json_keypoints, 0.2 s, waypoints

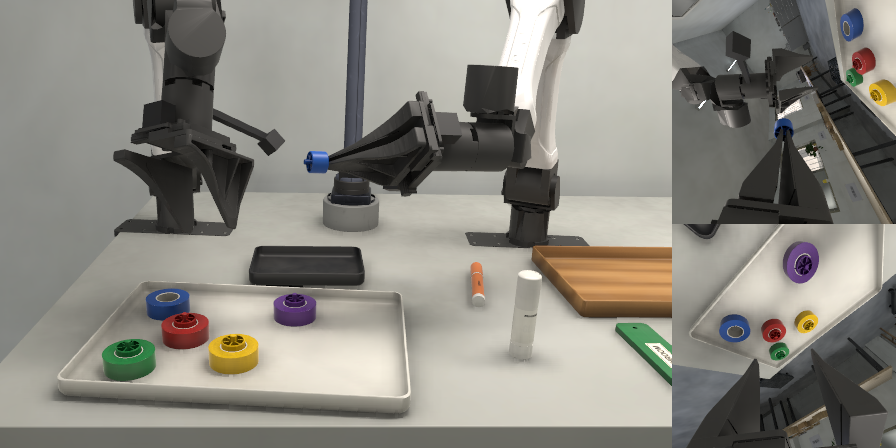R 404 -150 928, 47 3 -88, 43 86 26, 67. L 376 -8 994, 39 -92 7, 61 20 -76, 4. Camera 1082 33 1152, -95 -5 -31, -6 100 2
{"right": {"points": [347.3, -152.7, 1034.1, 384.8, -187.0, 917.1, 422.3, -112.1, 939.3]}, "left": {"points": [329.7, 102.5, 986.2, 383.7, -5.3, 985.0, 368.8, -10.3, 1003.6]}}

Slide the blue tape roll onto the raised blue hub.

{"right": {"points": [340.0, -192.1, 978.4, 375.7, -242.6, 866.8, 397.6, -158.7, 869.6]}, "left": {"points": [343.0, 112.5, 988.5, 377.1, -3.0, 989.4, 362.9, -5.4, 1003.3]}}
